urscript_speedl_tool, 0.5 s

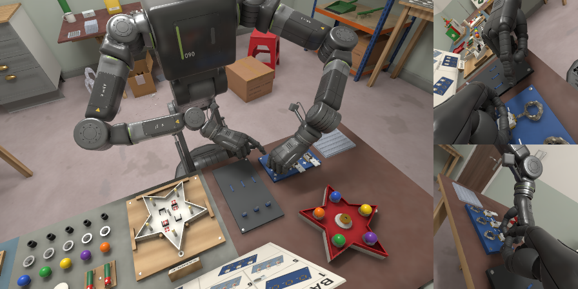R 57 602 491, 38 91 -16, 84 -41 -35, 0, tips 33 78 94, 29 109 122, 5 40 64, -10 38 59, -22 37 54. L 162 620 444, 0 100 0, 93 0 38, 0, tips 17 -41 103, 19 -52 105, 7 -44 66, -10 -42 59, -22 -41 54. Base. Camera 1420, -6 74 67, 100 8 0

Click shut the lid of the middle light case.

speedl(in_tool([0.000, 0.001, 0.001, 0.00, 0.00, 0.00]), a=5) # right
rq_move(255) # right
set_thumb([0.000, 0.000, 0.000]) # right
set_index([0.000, 0.000, 0.000]) # right
set_middle([0.000, 0.000, 0.000]) # right
set_ring([0.000, 0.000, 0.000]) # right
set_little([0.000, 0.000, 0.000]) # right
speedl(in_tool([-0.045, 0.000, -0.042, 0.00, 0.00, 0.00]), a=5) # left
rq_move(255) # left
set_thumb([0.000, -0.007, -0.004]) # left
set_index([0.001, 0.006, -0.004]) # left
set_middle([0.000, -0.003, -0.007]) # left
set_ring([0.001, -0.002, -0.004]) # left
set_little([0.000, -0.001, -0.003]) # left
set_base([0.000, 0.000, 0.000])
